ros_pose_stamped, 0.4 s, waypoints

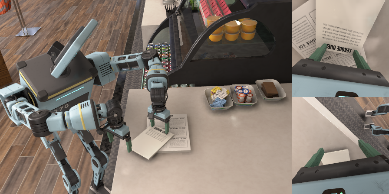R 564 12 91, 1 1 -100, -99 -15 -1, 110. L 576 261 47, 0 -1 -100, -99 -14 0, 84. Camera 1450 -526 1049, -64 52 -56, 67 74 -8
right_pose: {position: {x: 0.5644, y: 0.0122, z: 0.0913}, orientation: {x: -0.757, y: 0.654, z: -0.001, w: 0.005}}
right_gripper: {position: 0.1097}
left_pose: {position: {x: 0.5763, y: 0.2608, z: 0.0474}, orientation: {x: 0.754, y: -0.657, z: 0.001, w: 0.004}}
left_gripper: {position: 0.0840}

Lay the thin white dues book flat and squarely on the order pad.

right_pose: {position: {x: 0.5505, y: -0.0063, z: 0.1190}, orientation: {x: -0.757, y: 0.654, z: 0.000, w: 0.002}}
right_gripper: {position: 0.1100}
left_pose: {position: {x: 0.5895, y: 0.2309, z: 0.0448}, orientation: {x: 0.754, y: -0.657, z: 0.002, w: 0.004}}
